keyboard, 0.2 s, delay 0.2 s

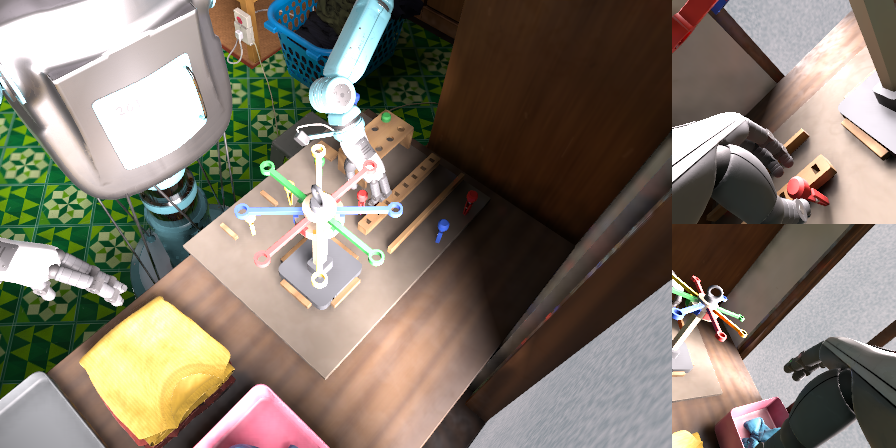R -327 639 285, 34 94 -4, 93 -34 -11, 96, tips 15 -12 123, 21 106 124, 4 106 125. L 73 893 633, 0 100 0, -74 0 67, 37, tips 14 -21 124, 21 -73 125, 4 -73 125. Base. Camera 991, 1 85 53, 100 -2 0

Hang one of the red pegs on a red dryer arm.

L> x12 thumb 0 -2 0 index 0 2 0 middle 0 3 0
